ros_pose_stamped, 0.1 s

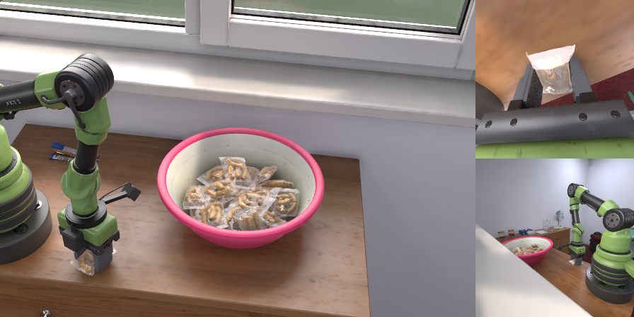R 102 -169 15, 0 0 -100, 35 -94 0, 38. Camera -173 -884 846, 51 59 -63, 78 -62 4
pose: {position: {x: 0.1019, y: -0.1690, z: 0.0151}, orientation: {x: 0.985, y: 0.175, z: 0.001, w: 0.001}}
gripper: {position: 0.0381}

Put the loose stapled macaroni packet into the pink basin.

pose: {position: {x: 0.1112, y: -0.1709, z: 0.0559}, orientation: {x: 0.984, y: 0.176, z: 0.002, w: 0.001}}
gripper: {position: 0.0411}
